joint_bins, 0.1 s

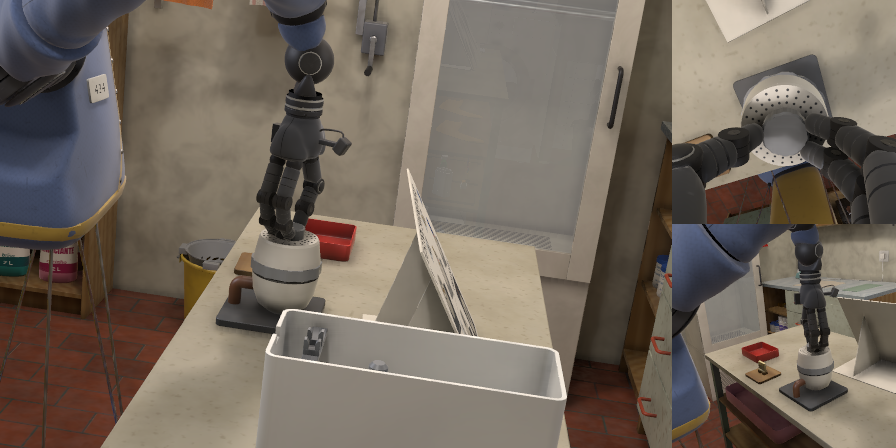R joints 132 38 -122 140 -63 18 -58, 508 -167 947, -1 0 -100, -43 -90 1, 37, tips 0 -31 176, 15 29 178, -15 28 178. Torso joints 574. Camera 624 -1886 1493, -2 95 -30, 99 6 11

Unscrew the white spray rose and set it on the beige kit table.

128 128 127 129 129 126 91 37 128 128 128 128 128 128 128 128 128 129
